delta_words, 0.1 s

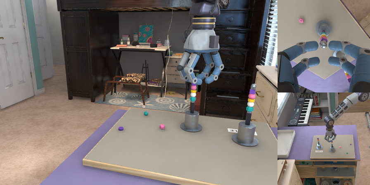R 173 166 616, 0 100 -1, 89 0 46, 18, tips 18 -17 131, 18 17 131, -18 17 130, -18 -17 130. Base. Camera 334, 0 30 95, 100 0 0

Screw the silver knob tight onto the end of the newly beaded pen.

R right 7 away 8 ccw 31 open 1t500500500i500500500m500500500r500500500 B500500500
